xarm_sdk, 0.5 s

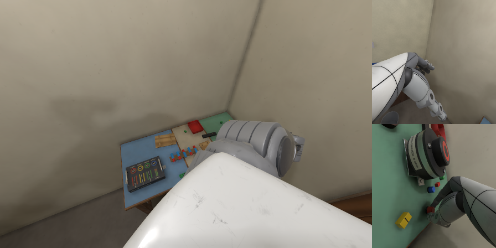R 67 -879 24, 1 -54 -84, 100 1 0, 4, tips 16 35 134, 17 63 135, 7 47 75, -11 44 66. L 279 416 757, 50 -55 -67, -80 -59 -11, 104, tips 9 10 133, 25 -112 135, 7 -113 135, -11 -113 131. Base. Head -58 47. Camera 93 -68 822, 36 -57 -74, -84 -54 0
right.set_servo_cartesian([67.0, -878.9, 24.0, -180.0, 33.0, 90.7])
right.set_gripper_position(36)
right.move_thumb(16.0, 34.8, 134.0)
right.move_index(17.0, 63.4, 135.1)
right.move_middle(6.9, 47.4, 75.0)
right.move_ring(-11.1, 43.6, 66.0)
left.set_servo_cartesian([279.0, 416.0, 757.1, -170.7, -47.3, -60.1])
left.set_gripper_position(850)
left.move_thumb(8.8, 9.9, 133.1)
left.move_index(24.9, -112.5, 134.8)
left.move_middle(6.5, -112.5, 135.3)
left.move_ring(-11.3, -113.1, 131.3)
base.move(0.0, 0.0, 0.0)
head.move(-57.5, 47.4)

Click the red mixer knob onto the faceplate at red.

right.set_servo_cartesian([66.3, -878.8, 63.1, -179.9, 33.0, 90.7])
right.set_gripper_position(0)
right.move_thumb(18.0, 55.8, 126.9)
right.move_index(20.0, 45.7, 128.1)
right.move_middle(7.0, 47.5, 70.1)
right.move_ring(-11.1, 45.4, 61.2)
left.set_servo_cartesian([278.4, 416.4, 757.2, -170.8, -47.4, -60.0])
